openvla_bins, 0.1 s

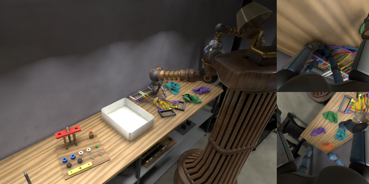R 716 -332 1812, -5 84 54, -70 -42 58, 163, tips 0 -148 155, 80 0 179, 0 35 132, -80 0 179. L 197 1 2142, -9 86 50, 70 42 -58, 163, tips 0 148 155, 11 6 178, 0 -34 132, -11 6 178. Base. Camera 1170, 5 -84 -54

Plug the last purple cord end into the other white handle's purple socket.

128 128 128 128 128 128 212 128 128 128 128 128 128 128 128 128 128 128 128 127 128 129 128 128 128 213 128 128 128 128 128 128 128 128 128 128 128 128 128 128 128
